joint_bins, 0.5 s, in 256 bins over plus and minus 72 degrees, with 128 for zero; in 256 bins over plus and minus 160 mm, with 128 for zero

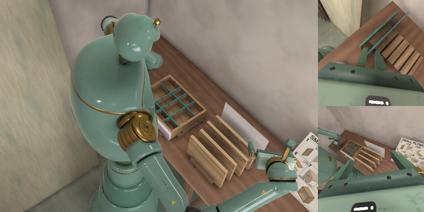R joints 54 69 -27 92 -88 99 -78, 458 -334 570, 28 79 -55, 94 -34 -1, 110. L joints -16 61 -29 102 84 -116 40, 95 477 105, -55 30 -78, 48 88 0, 22. Torso joints 528. Base. Camera -49 -840 1566, 14 59 -80, 98 -18 4

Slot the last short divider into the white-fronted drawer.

128 128 128 128 128 128 128 255 97 143 129 138 88 165 100 51 128 128 128 128
